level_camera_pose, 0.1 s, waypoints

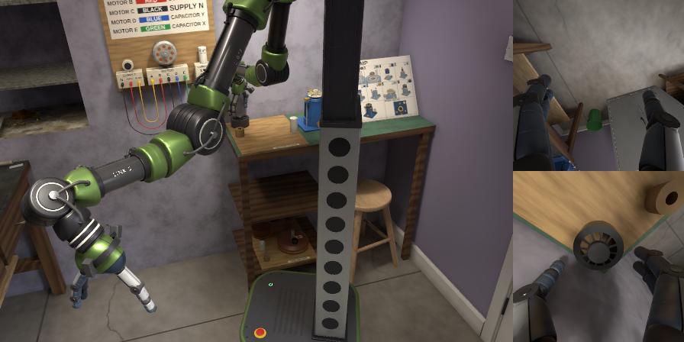R -119 713 1901, -7 100 5, -51 0 -86, 101, tips 0 -60 146, 12 58 147, -12 59 146. L -305 597 579, 0 100 0, 98 0 -19, 126, tips 0 75 145, 12 -74 147, -12 -74 147. Base. Camera 806, -2 49 87, 100 5 0
R470678725493600505449500414101t500500500i500500500m500500500 L424649395500600500598500481126t500500500i500500500m500500500 B500500500

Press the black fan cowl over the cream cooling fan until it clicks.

R470684725492600505447500415101m500500501
